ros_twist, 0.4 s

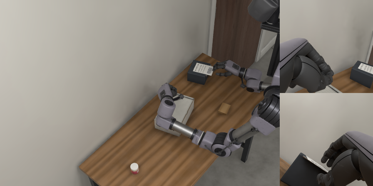R 448 -303 81, 83 8 -55, 54 5 84, 23, tips 15 27 124, 22 65 125, 5 65 126, -11 40 66, -27 37 60. L 554 42 213, -15 -71 -69, -84 46 -30, 0, tips 14 -40 123, 21 -50 125, 5 -49 124, -12 -42 61, -27 -39 55. Base. Camera -19 1218 1702, 37 -55 -75, -87 -48 -8

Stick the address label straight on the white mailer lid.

right_twist: {linear: {x: 0.046, y: 0.006, z: -0.003}, angular: {x: 0.00, y: 0.00, z: 0.00}}
right_gripper: {position: 0.009}
right_thumb: {thumb_x: 0.000, thumb_y: 0.012, thumb_z: 0.000}
right_index: {index_x: -0.004, index_y: -0.015, index_z: 0.000}
right_middle: {middle_x: 0.000, middle_y: -0.018, middle_z: 0.000}
right_ring: {ring_x: 0.000, ring_y: 0.000, ring_z: 0.000}
right_little: {little_x: 0.000, little_y: 0.000, little_z: 0.000}
left_twist: {linear: {x: 0.000, y: 0.000, z: 0.000}, angular: {x: 0.00, y: 0.00, z: 0.00}}
left_gripper: {position: 0.000}
left_thumb: {thumb_x: 0.000, thumb_y: 0.000, thumb_z: 0.000}
left_index: {index_x: 0.000, index_y: 0.000, index_z: 0.000}
left_middle: {middle_x: 0.000, middle_y: 0.000, middle_z: 0.000}
left_ring: {ring_x: 0.000, ring_y: 0.000, ring_z: 0.000}
left_little: {little_x: 0.000, little_y: 0.000, little_z: 0.000}
cmd_vel: {linear: {x: 0.000, y: 0.000}, angular: {z: 0.000}}
